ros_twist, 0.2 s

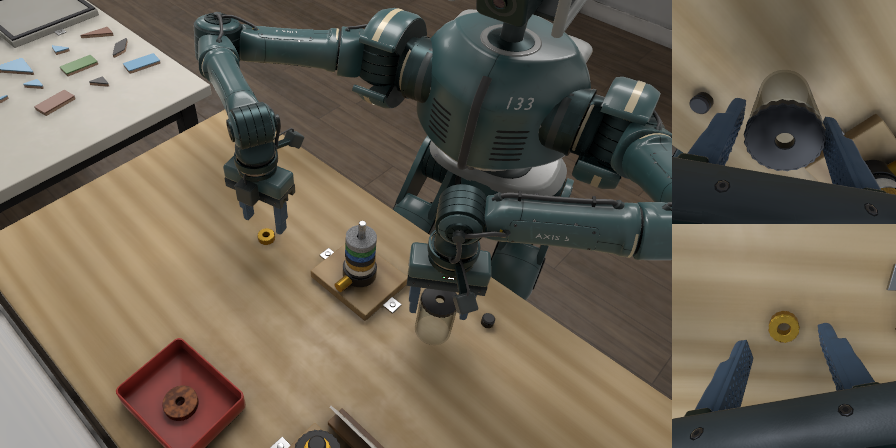R 409 -258 873, 0 1 -100, -4 100 1, 59. L 424 86 886, 0 0 -100, 39 -92 0, 66. Base. Camera 943 215 1639, -57 -35 -74, -53 85 1

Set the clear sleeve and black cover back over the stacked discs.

right_twist: {linear: {x: 0.000, y: 0.000, z: 0.000}, angular: {x: 0.00, y: 0.00, z: 0.00}}
right_gripper: {position: 0.059}
left_twist: {linear: {x: 0.000, y: -0.001, z: 0.002}, angular: {x: 0.00, y: 0.00, z: 0.00}}
left_gripper: {position: 0.053}
cmd_vel: {linear: {x: 0.000, y: 0.000}, angular: {z: 0.00}}
